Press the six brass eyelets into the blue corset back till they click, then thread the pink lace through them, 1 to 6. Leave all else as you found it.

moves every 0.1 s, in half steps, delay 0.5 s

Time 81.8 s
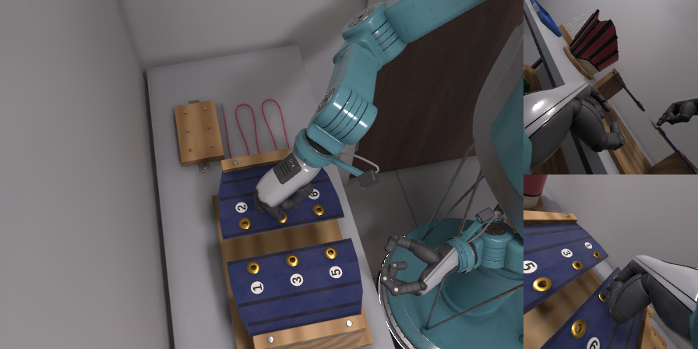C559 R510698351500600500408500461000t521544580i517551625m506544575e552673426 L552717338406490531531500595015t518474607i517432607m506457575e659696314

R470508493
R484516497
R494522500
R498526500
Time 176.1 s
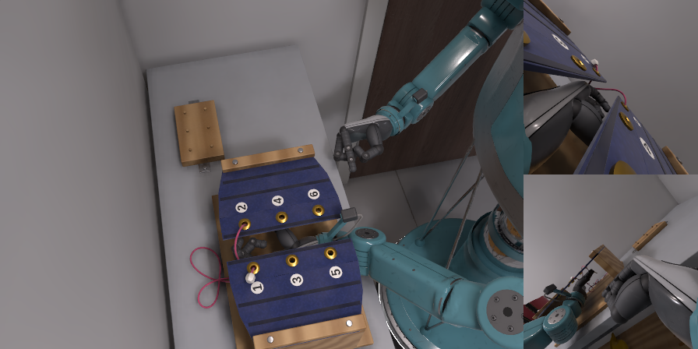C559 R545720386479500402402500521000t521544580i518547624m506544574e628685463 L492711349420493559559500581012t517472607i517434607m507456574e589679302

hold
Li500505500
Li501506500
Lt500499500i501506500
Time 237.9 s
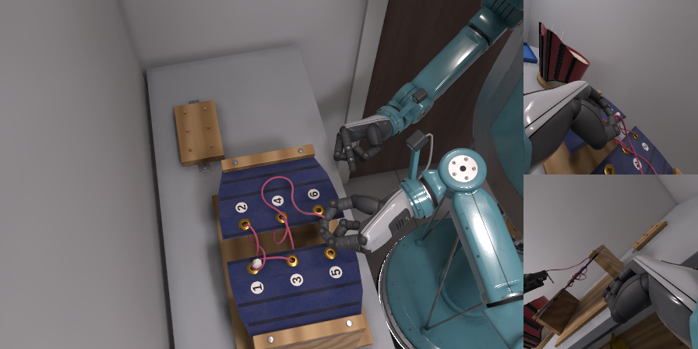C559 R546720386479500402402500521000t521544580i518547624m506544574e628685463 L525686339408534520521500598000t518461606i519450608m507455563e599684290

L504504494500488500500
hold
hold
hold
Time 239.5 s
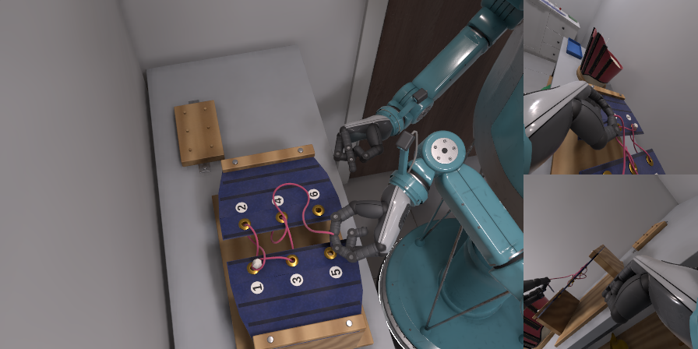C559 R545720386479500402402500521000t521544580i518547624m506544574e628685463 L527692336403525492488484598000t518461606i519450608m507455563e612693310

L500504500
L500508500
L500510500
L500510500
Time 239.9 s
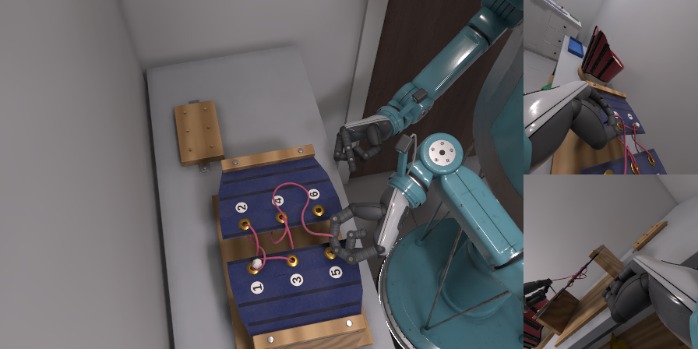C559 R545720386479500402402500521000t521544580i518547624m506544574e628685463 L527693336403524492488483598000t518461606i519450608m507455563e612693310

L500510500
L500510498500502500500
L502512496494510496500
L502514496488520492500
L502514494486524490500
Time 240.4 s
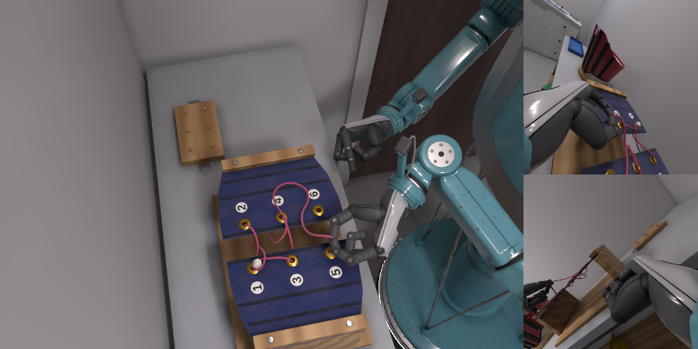C559 R545720386479500402402500521000t521544580i518547624m506544574e628685463 L527695336403524492488483598000t518461606i519450608m507455563e613694310

L502516494484524491500
L502516494484524491500
L500514494486522492500e502494456
L500508496492514494500
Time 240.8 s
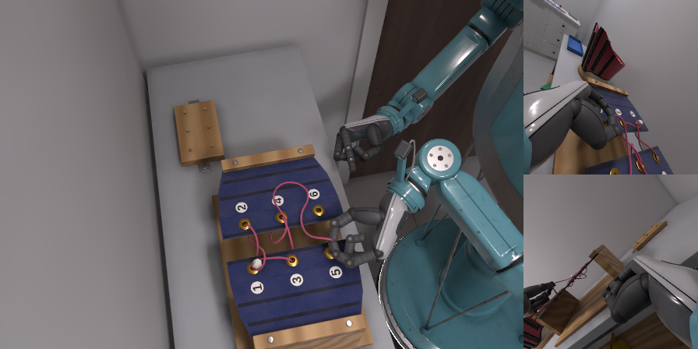C559 R545720386479500402402500521000t521544580i518547624m506544574e628685463 L528697335404526496492486599000t518461606i519450608m507455563e614694306

Lt502486491i503514490
L500504500t502484490i503515489
hold
hold
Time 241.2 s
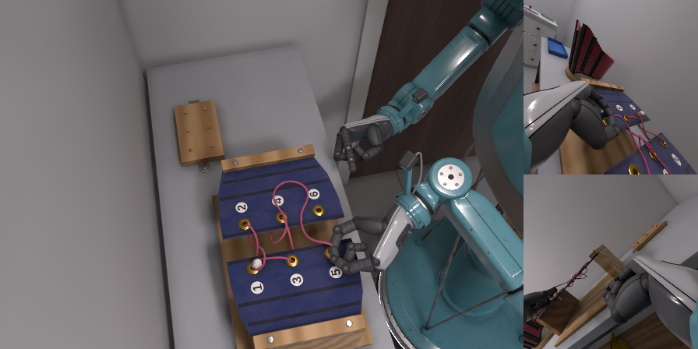C559 R545720386479500402402500521000t521544580i518547624m506544574e628685463 L528701335406533509509498600000t518461606i519450608m507455563e616694297

Li503516488
L500502498500502500500t502486491i503513490m500500501
L500502498500506500500t501496496i501501495m500501505
L500502498500508502500t500508499i498487500m500501510
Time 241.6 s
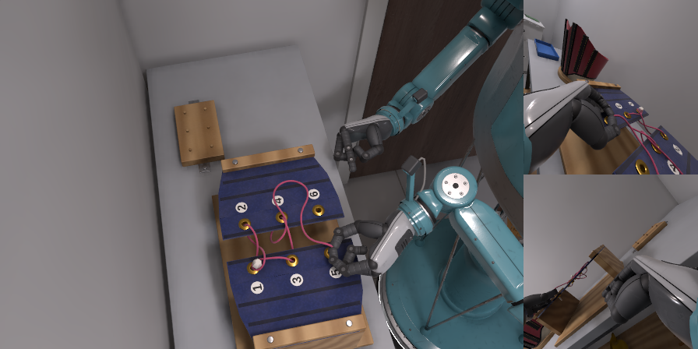C559 R546720386479500402402500521000t521544580i518547624m506544574e628685463 L528701335407535512513500599000t518461606i520450608m507455563e616693296

L500502498502508502500t500512501i498486500
L502502498502510500500t499514503i497484501m500500507
L502502498502510500500i499492500
L510496498502510502500t500503500m500499504
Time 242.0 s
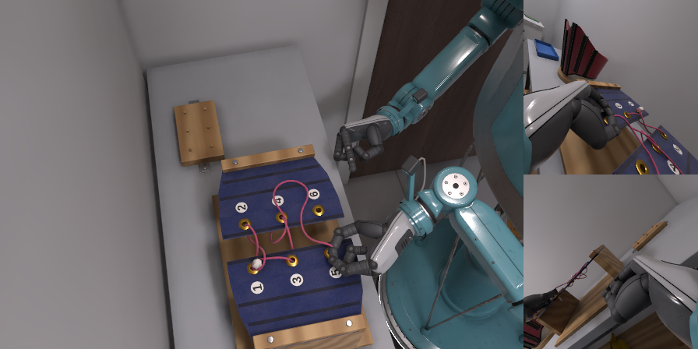C559 R546720386479500402402500521000t521544580i518547624m506544574e628685463 L528701335407535513514500599000t518461606i519450608m507456563e616693295

L522490497502508504500t500500499m500499504
L538486503502508510500i500501500
L546486510507508518500m500499500
L551488520509510526500m500500498e531502481
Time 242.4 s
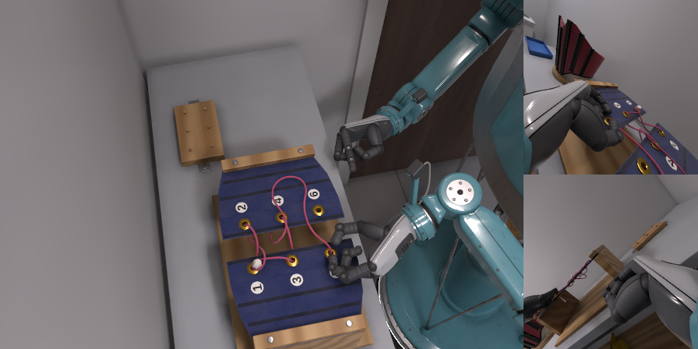C559 R546720386479500402402500521000t521544580i518547624m506544574e628685463 L528701335408534520521500598012t517473607i517433608m506457573e617693291

L553494526511512532500e529502485
L551504526511512534500e530502491
L547524522511512534500e526502497
L533550515509512530500e516502499
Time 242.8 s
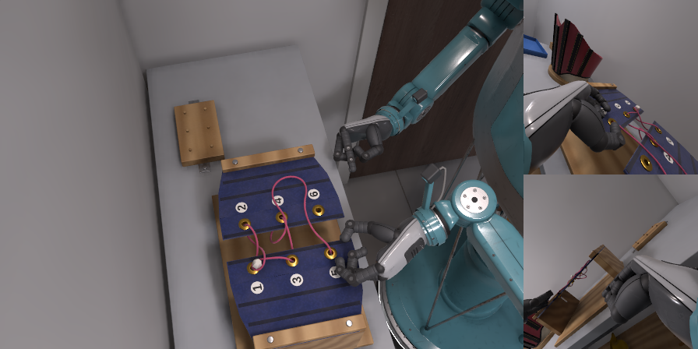C559 R545720386479500402402500521000t521544580i518547624m506544574e628685463 L534698335408530526527500596015t517474607i517432607m506456577e622693286

L516580503509512522500e506502504
L504586496506510514500e498504510
L500574494504508508500e494504512
L500548496502504506500
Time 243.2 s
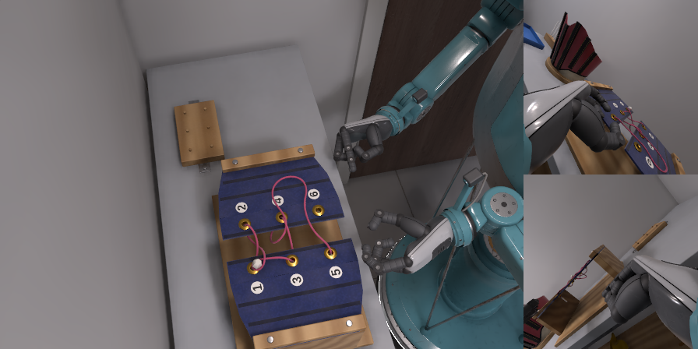C559 R545720386479500402402500521000t521544580i518547624m506544574e628685463 L545697341407507535535499594014t517474606i517433607m506456575e628693284

L500522498502502502500
hold
hold
hold
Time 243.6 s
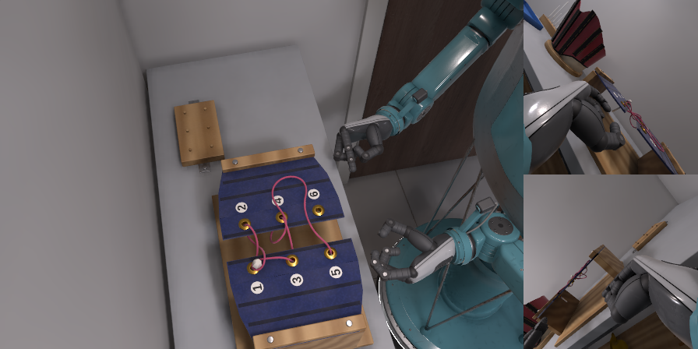C559 R545720386479500402402500521000t521544580i518547624m506544574e628685463 L548710342409492541541500591014t517474606i517433607m506456575e629694285

L474494491
L447488482498500498500
L429482474498500496500
L427478475e461486485
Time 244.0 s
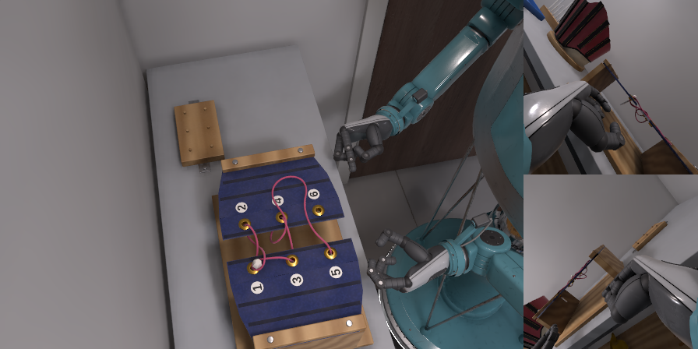C559 R545720386479500402402500521000t521544580i518547624m506544574e628685463 L548716341410489543544500590014t517474606i517433607m506456575e628694286

L439478480502500502500e464488493
L458482487504500506500e472492501
L474486495504500508500
L482486497504500508500
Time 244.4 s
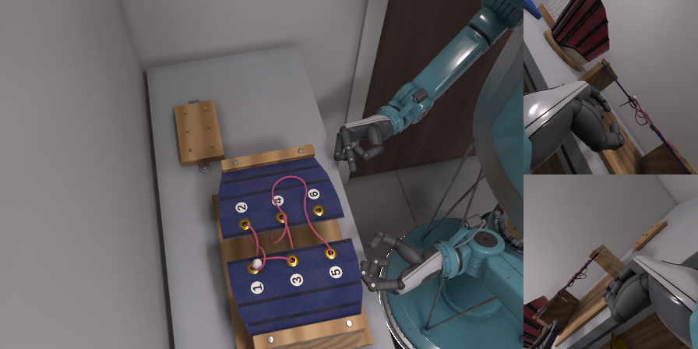C559 R545720386479500402402500521000t521544580i518547624m506544574e628685463 L541715339410491543543500590014t517474606i517433607m506456575e625693285

L488490496502500508500
L490492498502500506500
hold
L498498500
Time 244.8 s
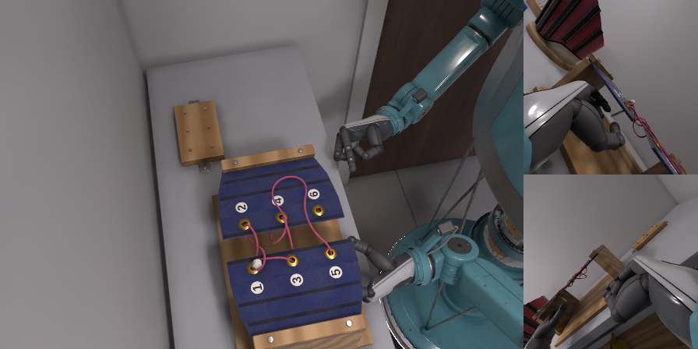C559 R545720386479500402402500521000t521544580i518547624m506544574e628685463 L530711335411488543544499590014t517474606i517433607m506456575e618691285

hold
hold
Lt500497500i500502500
Lt500495500i500505500
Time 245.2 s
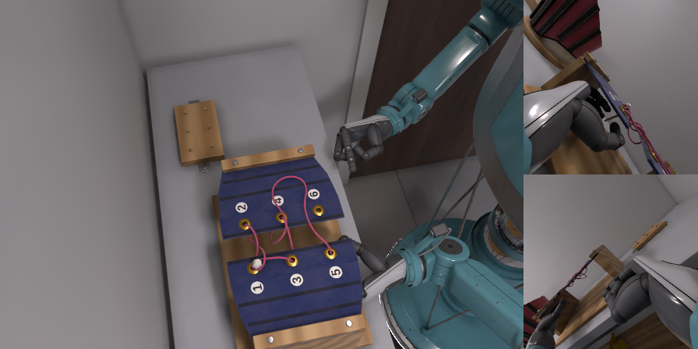C559 R545720386479500402402500521000t521544580i518547624m506544574e628685463 L527709335411483543544500590014t517474606i517433607m506456575e617691285

hold
Li500505500
Lt500498500i500505500
Lt500498500i500505500
Lt500498500i500505500
Lt501497500i501505500
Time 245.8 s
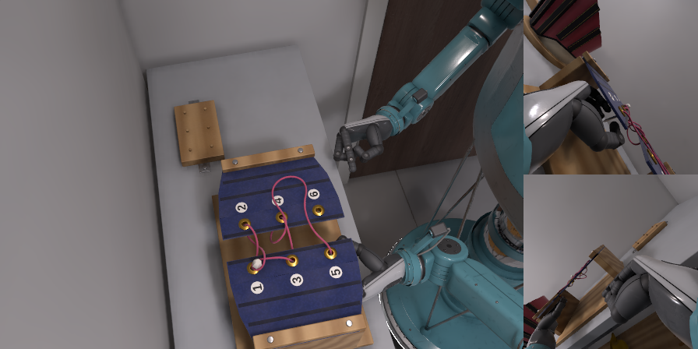C559 R545720386479500402402500521000t521544580i518547624m506544574e628685463 L527708335411483543544500590011t517472607i517435608m506456575e617691285

Lt501497500i501505500
Lt500496500i500505500
Li500504500
Lt500497500
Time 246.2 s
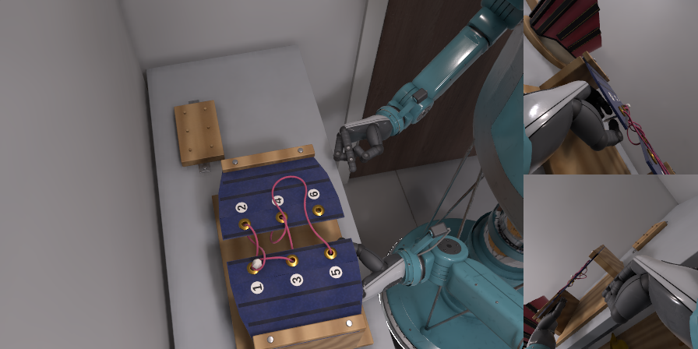C559 R545720386479500402402500521000t521544580i518547624m506544574e628685463 L527708335411483543544500590004t517468607i518441608m506456575e617691285

Lt500497500
Lt501498498i501503498m500500499
Lt501492495i502509494m500500497
Lt501487491i503514490
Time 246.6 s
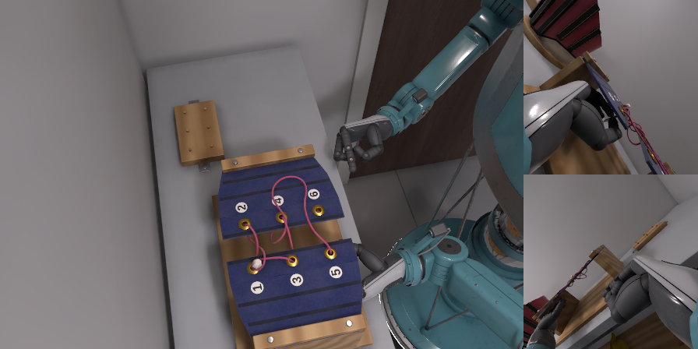C559 R545720386479500402402500521000t521544580i518547624m506544574e628685463 L527708335411483543544500590000t518464607i519447608m506456575e617691285

Lt501485491i503515489m500500497
L500504500498500496500m500500497
L502510500496500492500m500500497
L502514500496500490500m500500497
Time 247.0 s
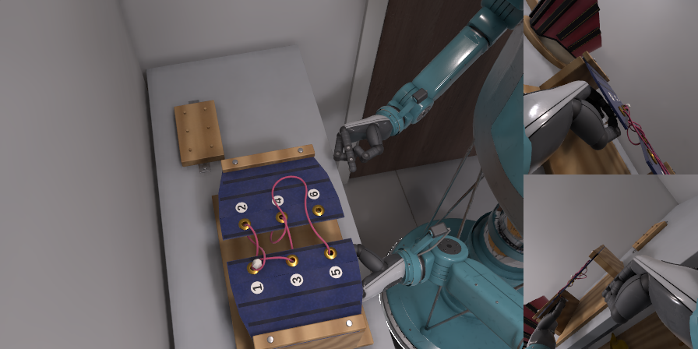C559 R545720386479500402402500521000t521544580i518547624m506544574e628685463 L527708335411483543544500590000t518462606i519448608m506456574e617691285

L502516500494500488500m500500497
L502516500494500488500
L502516500494500488500m500500497
L502514500496500488500
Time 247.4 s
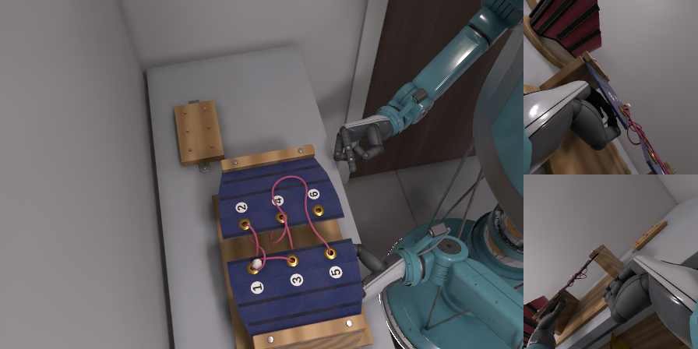C559 R545720386479500402402500521000t521544580i518547624m506544574e628685463 L527709335411485543544500590000t518462606i519449608m507456570e617691285

L502512502496500490500m500500497
L502508502498500494500
hold
L500500500m500499499
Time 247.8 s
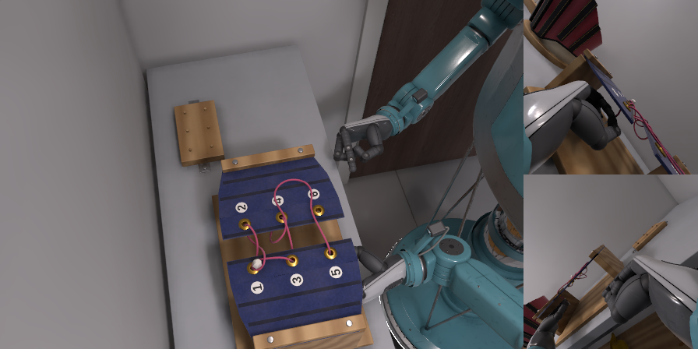C559 R545720386479500402402500521000t521544580i518547624m506544574e628685463 L527712335410493543544500590000t518462606i519449608m507456567e618691284

hold
hold
Lt501492496i502508495
Lt500501500i500501500m500501500
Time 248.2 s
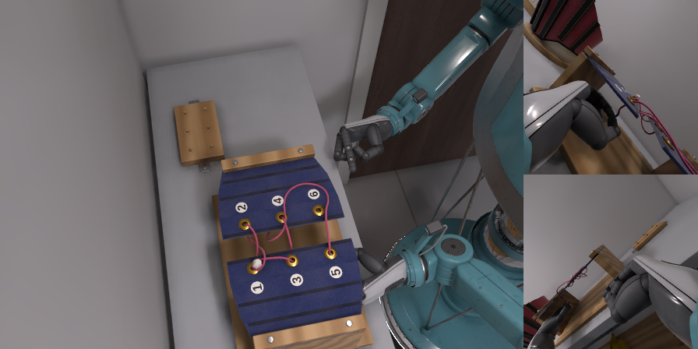C559 R545720386479500402402500521000t521544580i518547624m506544574e628685463 L528715335410500543543500590000t518462606i519449608m507456564e619691284

Li500499500
Lt500502500i500498500
Lt500502500i500497500
Lt500503500i500497500
Lt500508501i499490500m500500505
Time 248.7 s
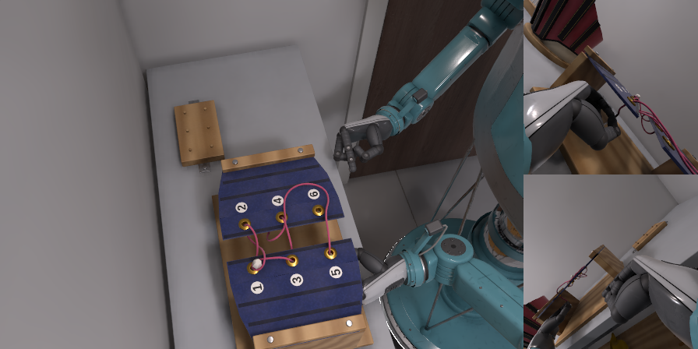C559 R545720386479500402402500521000t521544580i518547624m506544574e628685463 L528715335410500543543500590000t518462606i519449608m507455563e619691284

Lt499509500i498487499m500501507
Lt499507501m500501507
Lt500502500m500500506
Li500499500m500499504
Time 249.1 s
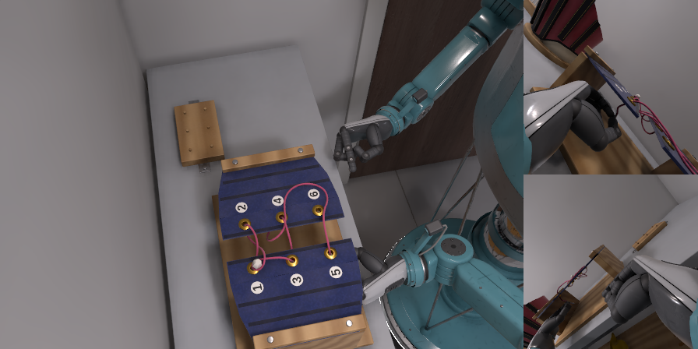C559 R545720386479500402402500521000t521544580i518547624m506544574e628685463 L528715335410500543543500590000t518465606i519446608m507456563e619691284

Lm500499503
hold
hold
hold
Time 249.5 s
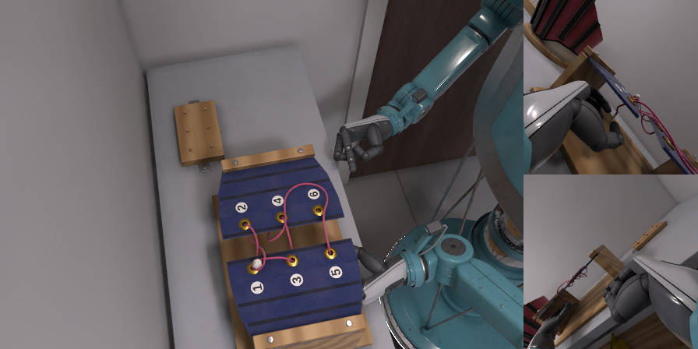C559 R545720386479500402402500521000t521544580i518547624m506544574e628685463 L528715335410500543543500590012t517473607i517433607m507457571e619691284

hold
hold
hold
L498496498502500504500
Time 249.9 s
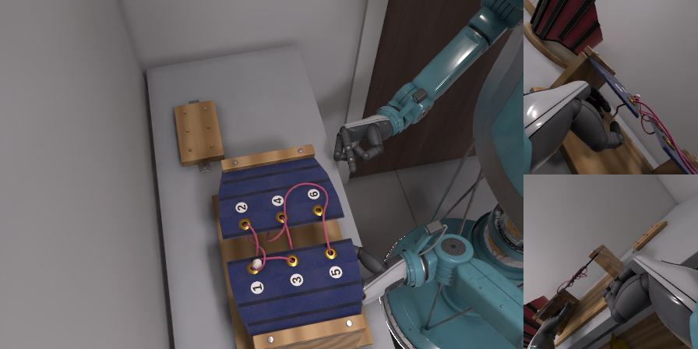C559 R545720386479500402402500521000t521544580i518547624m506544574e628685463 L528715335410500543543500590012t518472607i517433608m507456574e619691284

L498492498502500508500
L496488498504500510500
L496488496504500510500
L496488496504500510500
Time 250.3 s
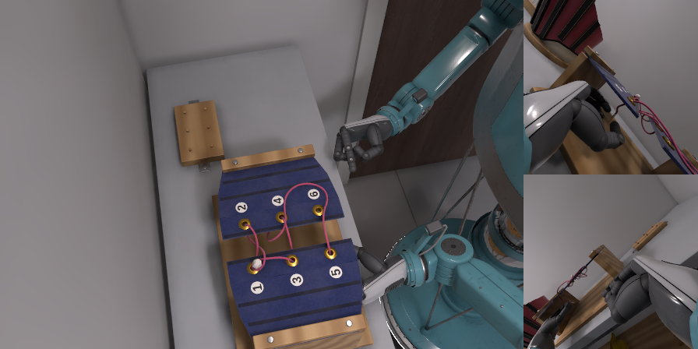C559 R545720386479500402402500521000t521544580i518547624m506544574e628685463 L528715335410500543543500590012t518472607i517433608m507456574e619691284

L498492498504500508500
hold
hold
L500500498
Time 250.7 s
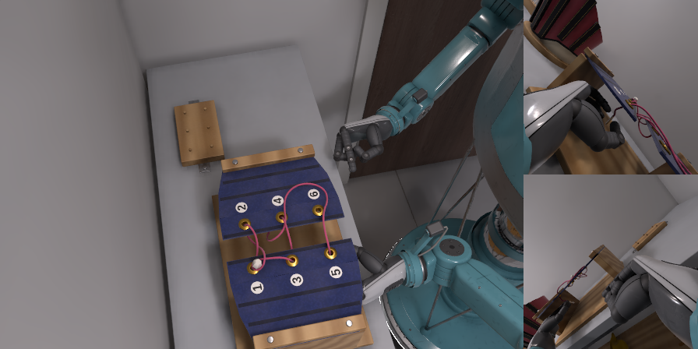C559 R545720386479500402402500521000t521544580i518547624m506544574e628685463 L527712335410493543544500590012t518472607i517433608m507456574e618691284

hold
hold
Lt500495499i501505500
hold
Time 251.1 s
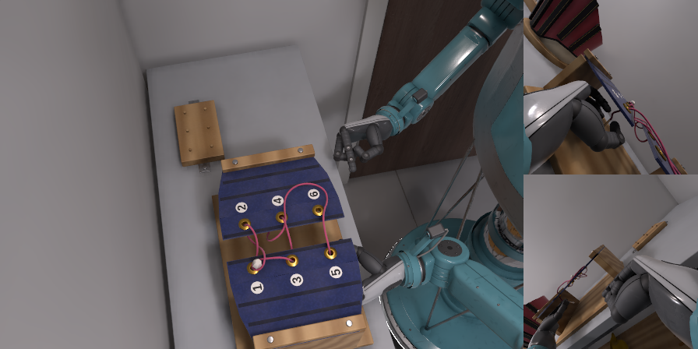C559 R545720386479500402402500521000t521544580i518547624m506544574e628685463 L527711334410489543544500590012t518472607i517433608m507456574e618691285

Lt500496500i500505500
Li500505500
Lt500499500i500505500
Lt500498500i501505500
Lt500497500i501505500
Lt500497500i501505500
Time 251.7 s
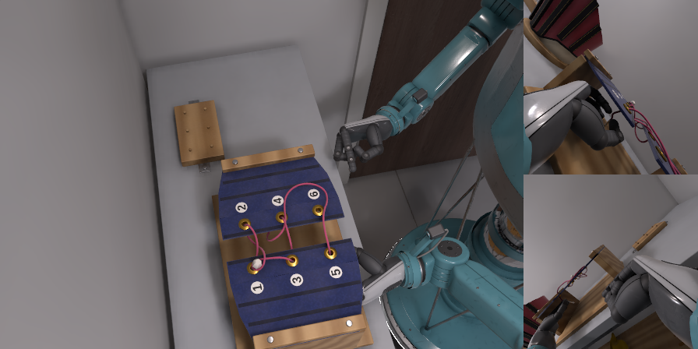C559 R545720386479500402402500521000t521544580i518547624m506544574e628685463 L527711334410489543544500590006t518468606i518438608m507456574e618691285

Lt500497500i500505500
Lt500497500i500505500
Lt500497500i501505499
Lt500496499
